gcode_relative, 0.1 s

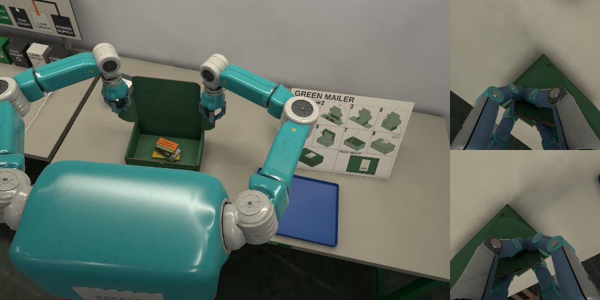R 491 -149 1041, -3 0 -100, -100 -2 3, 1, tips 0 -7 121, 8 0 121, 0 8 122, -8 0 121. L 493 168 1041, -2 0 -100, 100 -5 -2, 1, tips 0 6 120, 8 0 121, 0 -8 121, -8 0 121. Base. Camera -297 -189 1983, 57 -1 -82, 7 -100 6

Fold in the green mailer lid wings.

T1 G91 G1 X-2.3 Y3.0 Z0.1 A-0.3 B0.2 C-4.1 S0.3
T2 G91 G1 X-2.8 Y-2.9 Z0.2 A0.0 B0.1 C4.0 S0.0
